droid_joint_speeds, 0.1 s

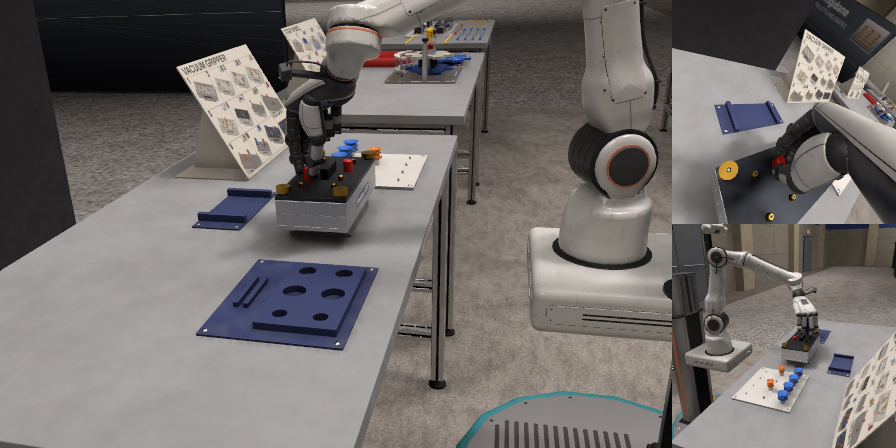R joints -18 2 111 -63 68 72, 596 46 111, 5 -2 -100, 63 -77 5, 6, tips 21 51 176, 34 79 178, 8 79 177, -14 61 80, -31 59 72. Torso joints 374. Base. Camera 251 1203 468, 23 -90 -37, -97 -23 -4

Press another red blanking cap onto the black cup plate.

[0.00, 0.00, 0.00, 0.00, 0.00, 0.00, 1.00, -0.010, -0.090, 0.030, 0.010, 0.060, 0.020, 0.000, 0.030, 0.010, 0.000, 0.000, 0.000, 0.000, 0.000, 0.000, 0.000, 0.000, 0.000, 0.00]
